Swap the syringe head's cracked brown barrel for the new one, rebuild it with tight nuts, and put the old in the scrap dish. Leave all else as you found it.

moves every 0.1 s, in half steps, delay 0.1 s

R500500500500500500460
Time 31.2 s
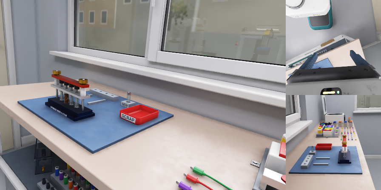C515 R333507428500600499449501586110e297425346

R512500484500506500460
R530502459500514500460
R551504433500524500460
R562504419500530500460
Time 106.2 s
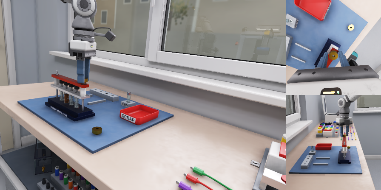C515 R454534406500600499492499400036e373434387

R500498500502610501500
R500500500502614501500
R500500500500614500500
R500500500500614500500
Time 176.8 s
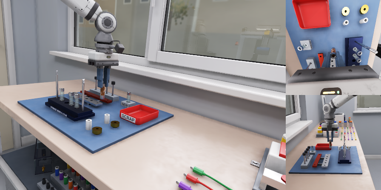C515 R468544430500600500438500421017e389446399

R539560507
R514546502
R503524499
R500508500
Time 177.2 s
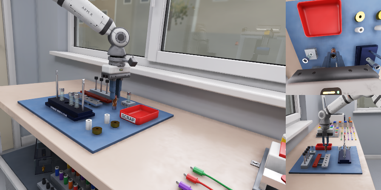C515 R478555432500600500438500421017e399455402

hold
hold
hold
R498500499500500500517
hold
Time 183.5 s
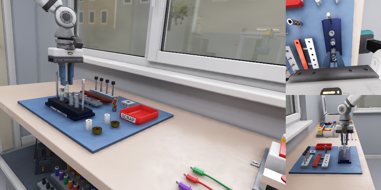C515 R433544422500600500438500421017e364431391

R500528500
R500524500
R500520500
R500512500
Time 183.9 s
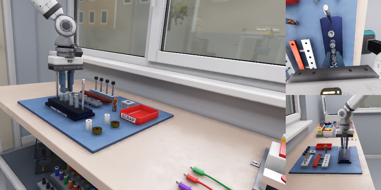C515 R433550422500600500438500421017e367432393

hold
hold
R500500500500500500517
hold
hold
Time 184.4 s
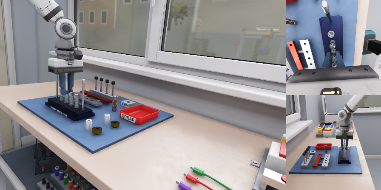C515 R433551422500600500438500421017e368432393

hold
hold
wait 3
R500484500
R502468505500500500518
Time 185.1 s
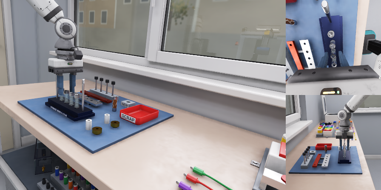C515 R433552422500600500438500421034e368432393

R506460529
R512472559
R520500585
R524530595
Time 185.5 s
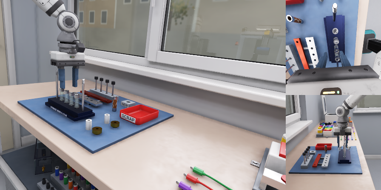C515 R434545428500600500438500421045e366432394

R524552595
R522562590
R516560574
R512550554
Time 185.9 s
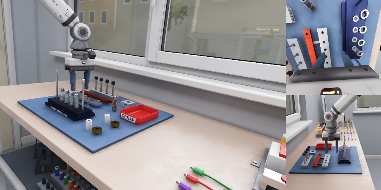C515 R439554446500600499438499421052e376439406

R506528529
R504510511
hold
hold
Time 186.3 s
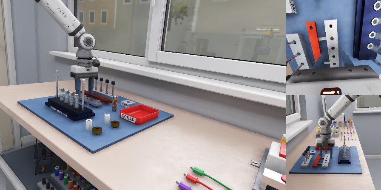C515 R440561454500600499438500421052e380444411

R498500499
R498502499
R498518499
R501532498
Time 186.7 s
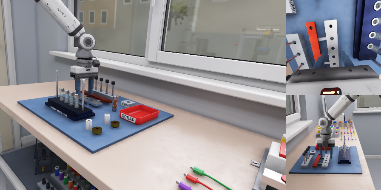C515 R440561453500600500438500421052e380444411

R501532498
R500516500
R500504500
hold
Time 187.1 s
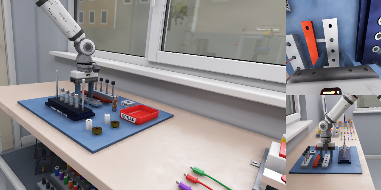C515 R440566453500600500438500421052e383446413

R500500500500500500460
R500500500500500500460
R500500500500500500460
R500500500
R500498500500500500460
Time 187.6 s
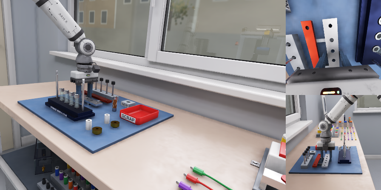C515 R441566453500600500438500421038e383446413

R498498499500500500464
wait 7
R500498500
hold
hold
R500468487
